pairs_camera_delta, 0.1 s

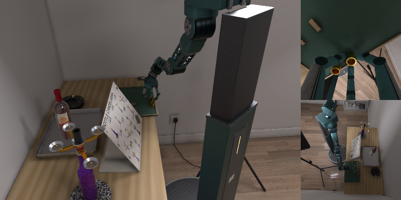R 7 -15 1671, 2 85 52, 86 -28 42, 34, tips 0 -25 153, 22 13 152, -21 12 153. Base. Camera 901, -2 -85 -52

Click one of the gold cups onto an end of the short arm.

position x=+0 y=+4 z=+4 rotation rx=+0.2 ry=+0.0 rz=+0.1 grip=-9 thumb thumb_x=+0 thumb_y=+5 thumb_z=+0 index index_x=-4 index_y=-3 index_z=+0 middle middle_x=+4 middle_y=-3 middle_z=+0
